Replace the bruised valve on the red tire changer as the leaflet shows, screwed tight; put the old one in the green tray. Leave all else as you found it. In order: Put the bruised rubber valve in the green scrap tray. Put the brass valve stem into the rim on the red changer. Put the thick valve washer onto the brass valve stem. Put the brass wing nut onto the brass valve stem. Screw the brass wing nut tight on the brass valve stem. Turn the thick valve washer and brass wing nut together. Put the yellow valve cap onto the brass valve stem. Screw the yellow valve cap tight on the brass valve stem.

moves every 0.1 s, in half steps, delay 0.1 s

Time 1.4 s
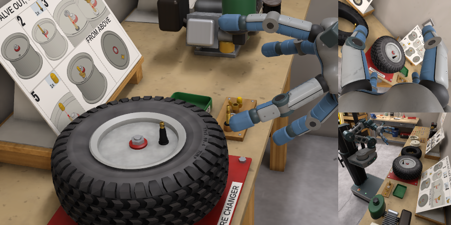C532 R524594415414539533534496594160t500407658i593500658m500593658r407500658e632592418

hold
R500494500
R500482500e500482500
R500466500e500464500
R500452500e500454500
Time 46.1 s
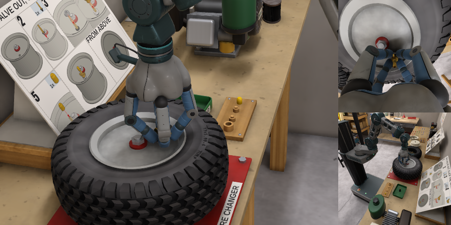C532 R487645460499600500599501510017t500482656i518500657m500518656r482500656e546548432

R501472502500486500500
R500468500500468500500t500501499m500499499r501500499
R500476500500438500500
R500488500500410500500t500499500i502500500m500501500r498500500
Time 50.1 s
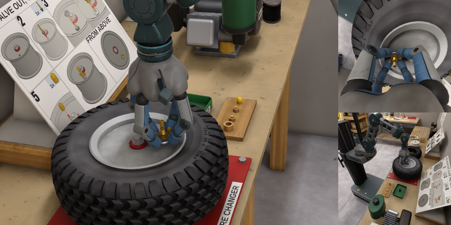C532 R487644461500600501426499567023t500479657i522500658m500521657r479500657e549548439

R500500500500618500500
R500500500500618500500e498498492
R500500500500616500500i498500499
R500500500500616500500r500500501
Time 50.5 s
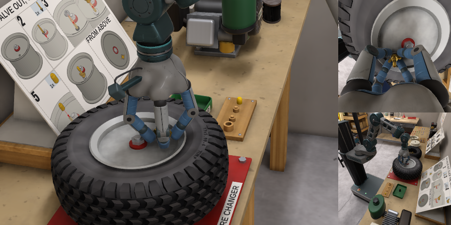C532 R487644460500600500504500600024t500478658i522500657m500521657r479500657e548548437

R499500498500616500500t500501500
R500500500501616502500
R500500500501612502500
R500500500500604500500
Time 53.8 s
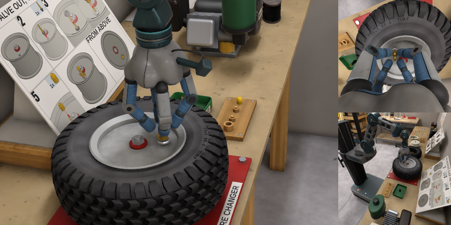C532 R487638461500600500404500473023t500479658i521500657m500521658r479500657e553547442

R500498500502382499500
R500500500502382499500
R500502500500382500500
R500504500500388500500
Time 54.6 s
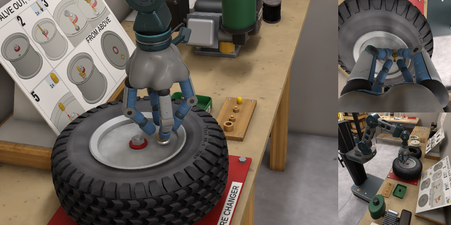C532 R487640461500600500526500403023t500479658i521500657m500521658r479500657e553549447

R500518500500568500500
R500508500500598500500
R500502500500612500500e499498496
R500500500500618500500
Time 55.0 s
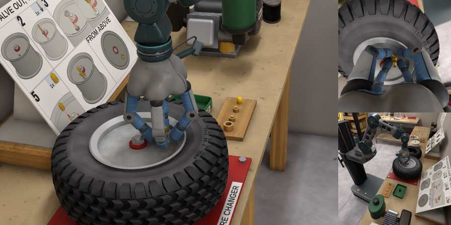C532 R487644460500600500485500401023t500479658i521500657m500521658r479500657e552550446

R500500500500620500500m500500499
R500500500500620500500t500500499
R500500500500620500500
R500500500500620500500
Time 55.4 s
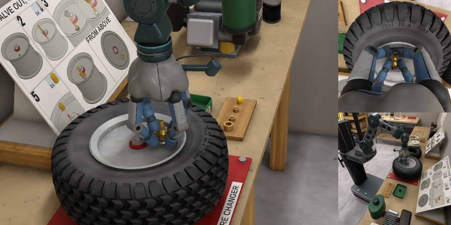C532 R487644460500600500414500449024t500479658i521500657m500522658r479500657e551549444

R500500500500620500500
R500500500500620500500
R502500499500620500500m500499499
R500500500501618502500
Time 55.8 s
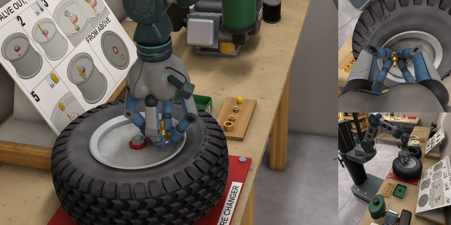C532 R487644461500600500406500535024t500479657i521500657m500522657r479500657e550548442

R500500500501618502500t500499501m500498500
R500498500500620500500
R500500500498620501500r499500500
R500500500500620500500t500501500
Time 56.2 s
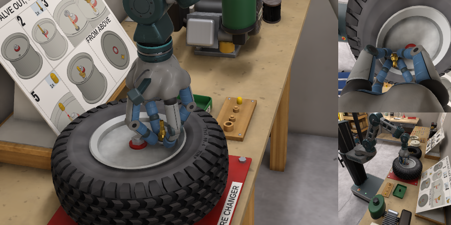C532 R487644461500600500467500595025t500478658i521500657m500522657r479500657e549548438

R500500500500620500500
R500500500500620500500t500502499
R500500500501618502500t500502499
R500500500501614502500t500502499m500498499
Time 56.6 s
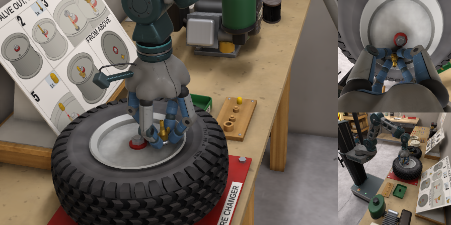C532 R487644461500600500553500585025t500478658i521500657m500522658r479500657e547548435

R500500500500606500500t500502499
R500500500500582500500t500502499
R500500500500554500500
R500498500500526500500m500499500
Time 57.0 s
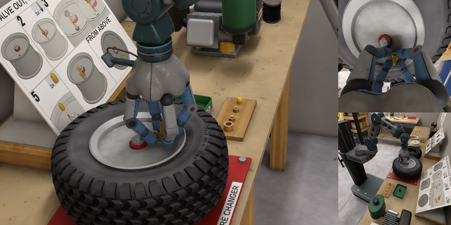C532 R487644461500600500597500526023t500478658i521500657m500521657r479500657e546548433

hold
hold
R502492499
R502482499500496500500t500502499
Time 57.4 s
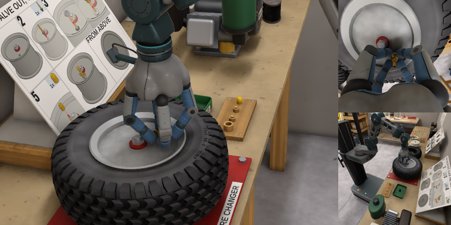C532 R487644461500600500599500515023t500478657i521500657m500521657r479500657e546548432

R500472500500482500500
R500470500500462500500
R500480500500432500500t500500501m500501500
R500490500500404500500t500499501m500501500e511498518
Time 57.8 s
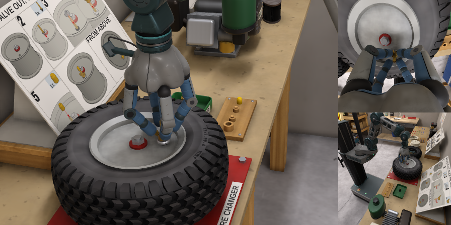C532 R487639460500600500596500529021t500480657i521500657m500520657r479500657e548547432

R501496502500390500500
R501498502500384500500t500499500
R500500500500382500500
R500502500500382500500
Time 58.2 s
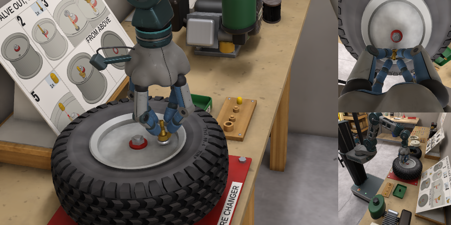C532 R487638461500600500549500587023t500479658i521500657m500521657r479500657e550547435

R501500502500382500500
R500500500500380500500
R499500498500380500500
R500500500500382500500
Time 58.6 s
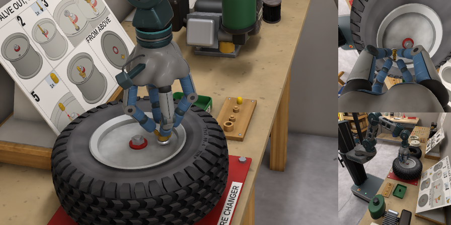C532 R487638461499600500463500593023t500479657i521500657m500521657r479500657e551547438

R501500502502382499500
R500500500502382499500
R500500500499382498500
R500500500499382498500
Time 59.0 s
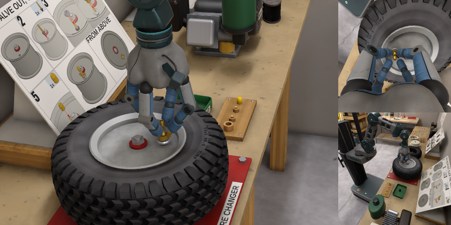C532 R487638461499600501405499531023t500479657i521500657m500521657r479500657e553547441

R500500500500382500500
R500498500500382500500
R500500500500382500500
R500500500500380500500
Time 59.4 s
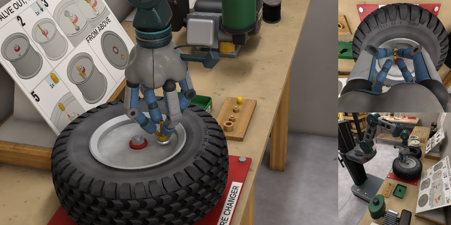C532 R487638461500600500415500447023t500479657i521500657m500521657r479500657e553548444

R500500500502380499500
R500500500502384499500
R500506500500394500500
R500510500500408500500
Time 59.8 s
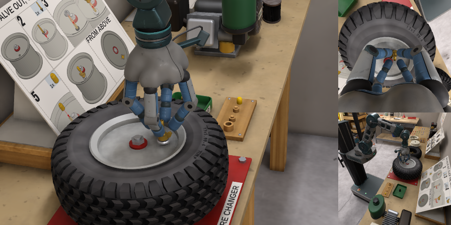C532 R487638461500600501487501401023t500479657i521500657m500521657r479500657e554549446

R500520500500444500500
R500528500500486500500
R500526500500534500500
R500516500501574502500
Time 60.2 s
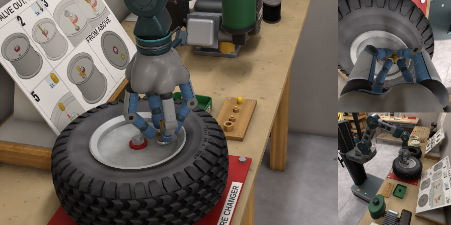C532 R487642461500600500529500404023t500479657i521500657m500521657r479500657e553550447

R500506500501600502500
R500502500500612500500
R500500500498618501500r501500500
R500500500500620500500
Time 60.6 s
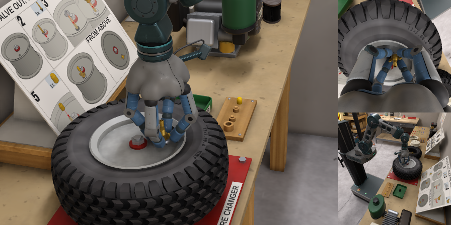C532 R487644461500600500464500407023t500479657i521500657m500521657r478500657e552550446

R500500500500618500500
R500500500500618500500
R500500500500618500500
R500500500500620500500e496498495
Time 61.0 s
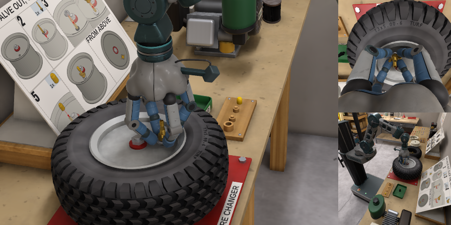C532 R487644461500600500405500469023t500479657i522500657m500521657r478500658e551549443

R500500500498620501500
R500500500499618502500
R500500500500618500500i499500500
R500500500500618500500
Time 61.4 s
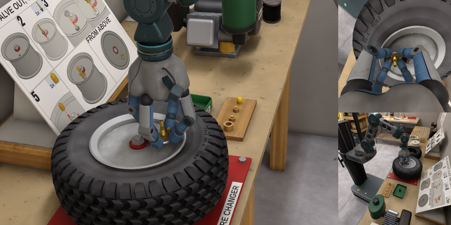C532 R487644461500600500415500553023t500479657i522500658m500521657r478500658e550548441

R500500500500618500500
R500500500500620500500i498500500
R500500500500620500500i498500499
R500500500500618500500
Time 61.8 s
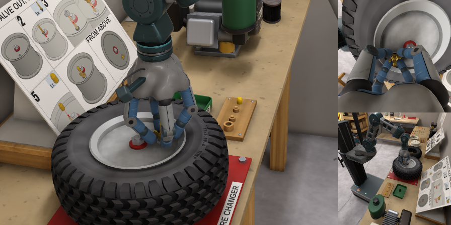C532 R487644461500600500488500599023t500479657i522500658m500521657r479500657e549548438

R500500500501618502500
R500500500501618502500
R500500500500614500500
R500500500500606500500
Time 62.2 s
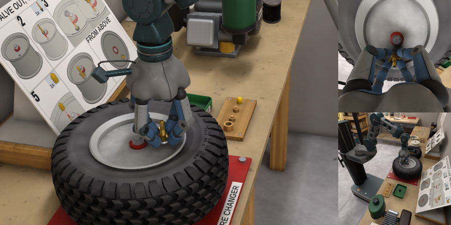C532 R487644461500600500568500573023t500479657i522500658m500521657r478500658e548548435

R500500500500580500500i498500499
R500500500500552500500
R500500500500526500500
hold
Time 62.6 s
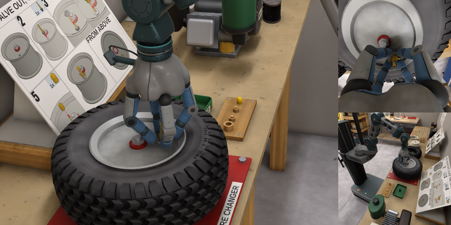C532 R487644461500600500598500521023t500479657i521500657m500521657r478500658e547548433

hold
R500492500
R500482500500498500500
R500474500500484500500
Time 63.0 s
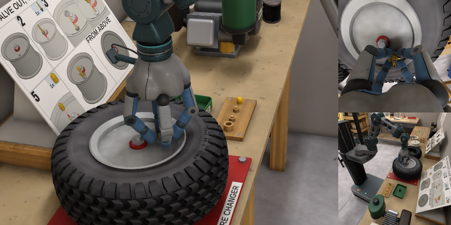C532 R487644461500600500598500517023t500479657i521500657m500521657r478500658e547548433

R500470500500464500500r502500499
R500478500500434500500i500500501r501500500
R500490500500408500500
R501498502500394500500i501500500r499500500
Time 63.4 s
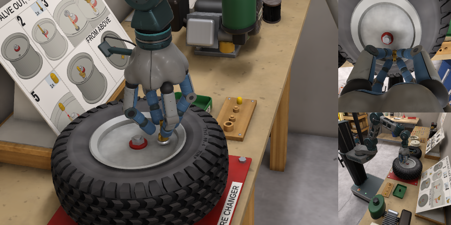C532 R487638460500600500590500543023t500479657i520500657m500521657r479500657e549547433

R501498502500388500500i501500500
R500498500500384500500
R500500500500384500500
R500502500500384500500
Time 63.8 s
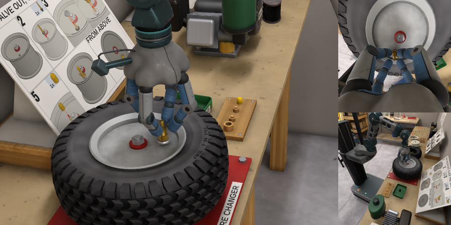C532 R487638461500600500530500595023t500479657i521500657m500521657r479500657e550547436

R500500500500384500500
R500500500500384500500e508502521
R500500500500384500500
R501500502500384500500
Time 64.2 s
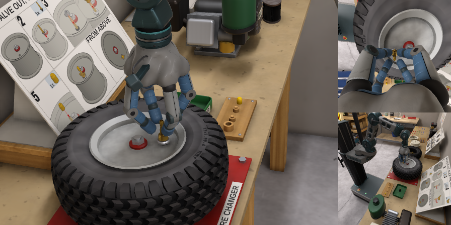C532 R487638460500600500447500585023t500479657i521500657m500521657r478500657e552547439

R500500500500384500500
R500500500502384499500
R500500500502384499500
R500500500500384500500
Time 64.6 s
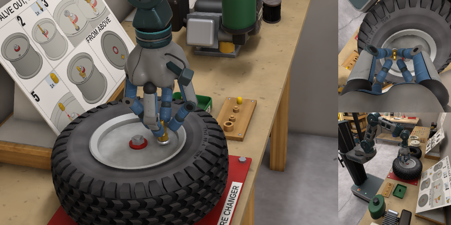C532 R487638461499600500401499515023t500479657i521500657m500521657r478500657e553547442

R500500500499384498500
R500500500500386500500
R500500500500386500500
R502500499502384499500
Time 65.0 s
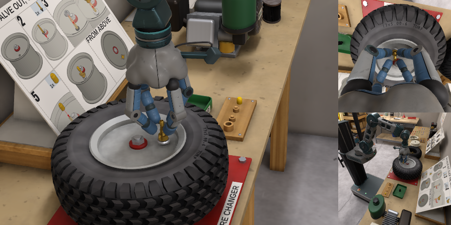C532 R487638461500600500424500435023t500479657i521500657m500521657r478500657e553548445

R500500500502384499500
R500502500500388500500
R500504500500398500500
R500514500500426500500
